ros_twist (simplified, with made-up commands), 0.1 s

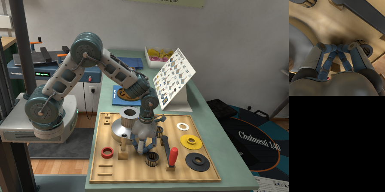R 496 -146 868, 0 0 -100, -28 -96 0, 13, tips 0 -14 158, 14 0 157, 0 18 158, -16 0 159. Base. Camera 374 -850 1550, 13 86 -50, 99 -8 10

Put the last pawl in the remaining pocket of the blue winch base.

twist: {linear: {x: 0.062, y: 0.017, z: 0.000}, angular: {x: -0.02, y: -0.03, z: -0.69}}
gripper: {position: 0.000}
thumb: {thumb_x: 0.000, thumb_y: 0.000, thumb_z: 0.000}
index: {index_x: 0.000, index_y: 0.000, index_z: 0.000}
middle: {middle_x: 0.000, middle_y: 0.000, middle_z: 0.000}
ring: {ring_x: 0.000, ring_y: 0.000, ring_z: 0.000}
cmd_vel: {linear: {x: 0.000, y: 0.000}, angular: {z: 0.00}}
